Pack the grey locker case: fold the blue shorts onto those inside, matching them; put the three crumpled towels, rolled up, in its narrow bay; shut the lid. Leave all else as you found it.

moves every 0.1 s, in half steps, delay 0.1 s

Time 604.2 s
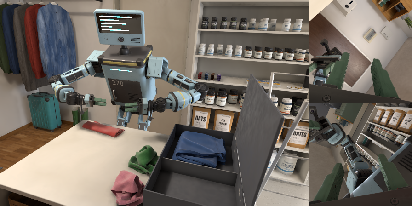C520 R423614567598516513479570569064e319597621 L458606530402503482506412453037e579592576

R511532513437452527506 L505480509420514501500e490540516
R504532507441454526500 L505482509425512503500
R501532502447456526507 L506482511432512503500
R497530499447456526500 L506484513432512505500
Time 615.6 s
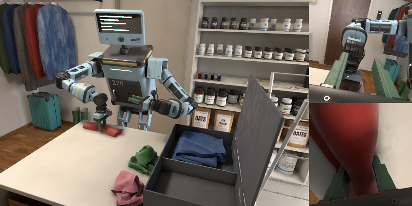C520 R417658555500600500459500409037e347581583 L466596541407487535535500594040e564619580

hold
R498502501500500500497
hold
R500500500
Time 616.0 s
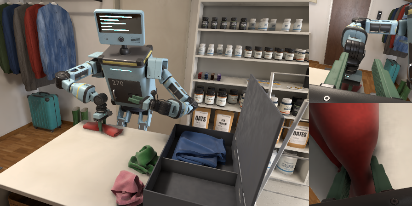C520 R417658555500600499459499409031e347581583 L466596541407487535535500594040e564619580

R500500500500500500496
hold
R500500500500500500497
hold
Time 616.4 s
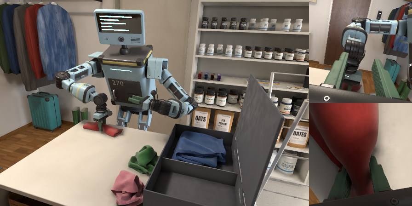C520 R417658555500600499459499409028e347581583 L466596541407487535535500594040e564619580

R500500500500500500496
hold
R500500500502500499496
hold
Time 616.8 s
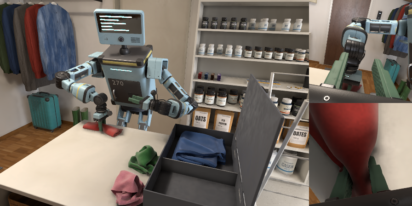C520 R417658555500600499459499409024e347581583 L466596541407487535535500594040e564619580

R500502500500500500500
hold
R501500502500500500496
hold
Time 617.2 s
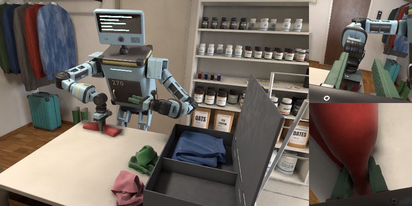C520 R417658555500600500459500409023e347581583 L466596541407487535535500594040e564619580

hold
hold
R500486500
R499470498
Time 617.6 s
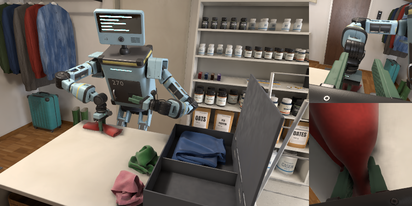C520 R417658555500600500459500409022e347581583 L466596541407487535535500594040e564619580

R499460498
R501458497
R501456497
R499456498
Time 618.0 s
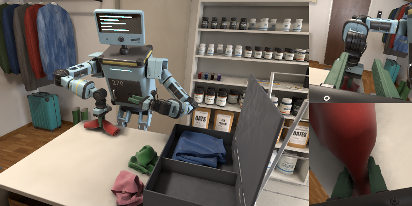C520 R417649555500600499459500409022e346577583 L466595541407487535535500594040e564619580

R497452497
R497452497
R496450495
R494450496
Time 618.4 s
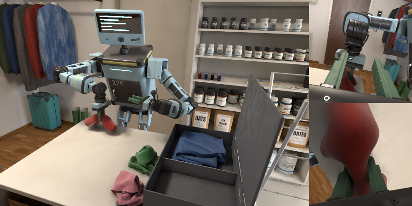C520 R416639554500600500459500409022e345572583 L466596541407487535535500594040e564619580

R494452494
R494454494
R494456494e495470504
R492460494
